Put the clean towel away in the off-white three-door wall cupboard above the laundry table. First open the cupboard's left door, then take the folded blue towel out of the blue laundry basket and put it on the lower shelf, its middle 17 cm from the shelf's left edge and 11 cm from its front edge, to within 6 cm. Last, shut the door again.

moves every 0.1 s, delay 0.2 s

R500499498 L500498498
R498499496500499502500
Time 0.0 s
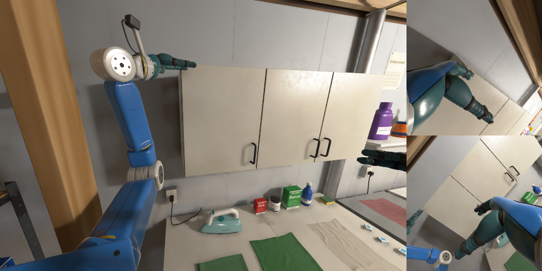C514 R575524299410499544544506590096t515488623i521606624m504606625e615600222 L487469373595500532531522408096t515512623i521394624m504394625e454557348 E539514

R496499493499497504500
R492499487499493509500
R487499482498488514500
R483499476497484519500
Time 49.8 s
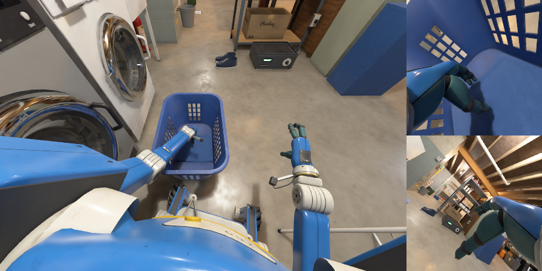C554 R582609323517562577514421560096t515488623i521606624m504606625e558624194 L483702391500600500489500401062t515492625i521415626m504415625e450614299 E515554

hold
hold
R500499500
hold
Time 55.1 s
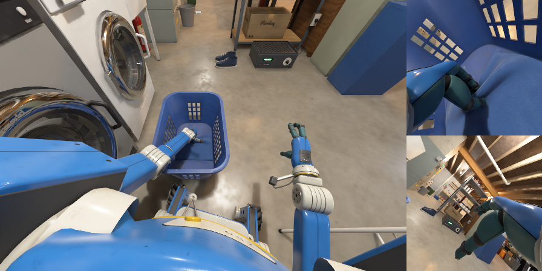C554 R582609323517562577514421560096t515488623i521606624m504606625e558625195 L483707391500600501489501401011t515479624i521453624m504452624e454613303 E515554

Lt503467488i497519489m500510495
hold
Lt503466487
hold
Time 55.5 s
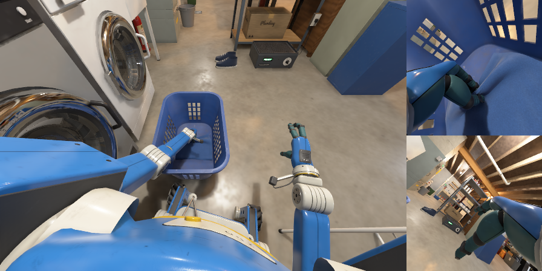C554 R582609323517562577514421560096t515488623i521606624m504606625e558625195 L483707391500600500489500401004t516474624i521454624m505454624e454613303 E515554

hold
R500498500 L500500499
R500495500e500496500 L500498499e502495502
R500491500e500492500 L500494499m500510495e502491502
R500488500e500488500 L500489499e502487501
R500485499e500486500 L500485500e501485500
R499481499e500482500 L500481500t503466487e501482501
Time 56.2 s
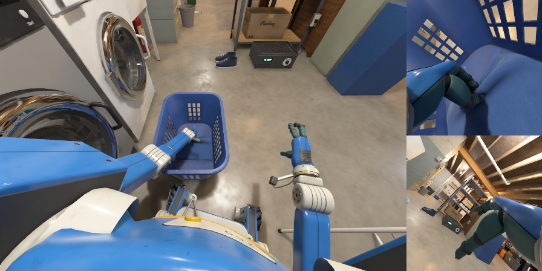C554 R582609323517562577514421560096t515488623i521606624m504606625e558625195 L483708391500600500489500401004t516473624i521454624m505454625e454613303 E515554

R499479499e500480500 L500478500e500479500
R500476500e500478501 L500474500e498479498
R500473500e501478502 L500472500e496481497
R500470500e501479503 L500470500e495482496
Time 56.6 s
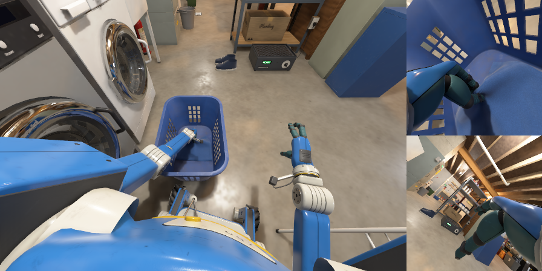C554 R581609323517562577514421560096t515488623i521606624m504606625e558626195 L483707391500600500489500401004t516473624i521454624m504455625e454613303 E515554

R500474499e500479501 L499474499e498480498
R500476499e500478500 L499476499e500478500
R500479499e500478500 L500477500e501477502
R500478500e500479500 L500477500e501477502
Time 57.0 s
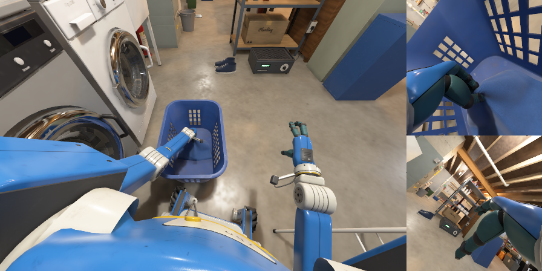C554 R582607323517562577514421560096t515488623i521606624m504606625e558626195 L483706391500600500489500401004t516473624i521454624m504455625e453615301 E515554

R500478500e500478500 L500477500e501477501
R500476500e500478501 L500476500e501477500
R500476499e500478500 L500475500e500478500
R500476499e500478500 L500476499e500477501
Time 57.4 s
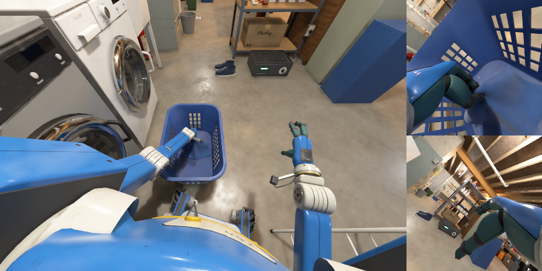C554 R582607323517562577514421560096t515488623i521606624m504606625e558626195 L483706391500600500489500401004t516473624i521454624m504455625e453615302 E515554

R500476499e500477500 L500476499e500477501
R499476500e500478501 L500475500e500477500
R499476500e500478500 L500476500e501478500
R500477499e500478500 L500477500e501477501
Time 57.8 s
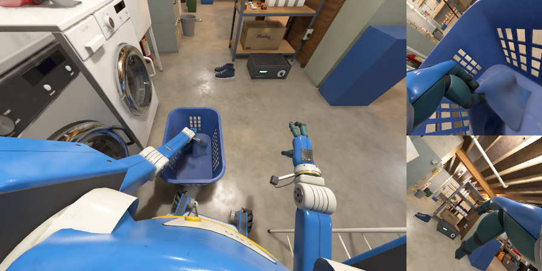C554 R582607323517562577514421560096t515488623i521606624m504606625e558625195 L483706391500600500489500401004t516473624i521454624m504455625e453614301 E515554

R500477499e500478500 L500476500e500478500
R500477499e500478500 L499476500e500478500
R500477500e500478500 L500477499e501477501
R500476500e501478501 L501476499e500477501
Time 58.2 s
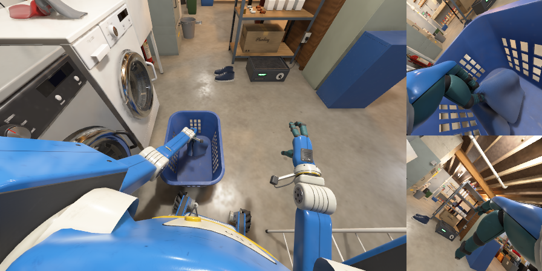C554 R582607323517562577514421560096t515488623i521606624m504606625e558626195 L483706391500600500489500401004t516473624i521454624m504455625e453615301 E515554

R500476499e500478500 L500475500e500477501
R500477499e500478500 L499477500e501477501
R500477499e500479500 L500476500e501478500
R500477500e500478501 L500476499e501478500
